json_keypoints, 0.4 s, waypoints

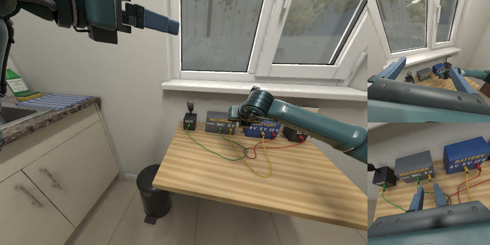R 602 -247 150, 72 -15 -67, -21 -98 -1, 26. L 446 54 468, 70 -71 -11, -72 -67 -18, 110. Base. Camera 119 -2 425, 87 -2 -50, -2 -100 0
{"right": {"points": [515.9, -228.3, 231.0, 607.3, -224.4, 150.2, 597.6, -269.0, 149.9]}, "left": {"points": [362.5, 138.6, 481.6, 399.5, 9.7, 456.4, 492.6, 97.5, 479.7]}, "base": [0.0, 0.0, 0.000]}

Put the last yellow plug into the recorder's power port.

{"right": {"points": [509.4, -227.0, 239.3, 600.6, -223.2, 158.2, 590.8, -267.7, 157.9]}, "left": {"points": [362.7, 138.6, 481.3, 399.8, 9.7, 456.1, 492.8, 97.5, 479.4]}, "base": [0.2, 0.0, 0.000]}
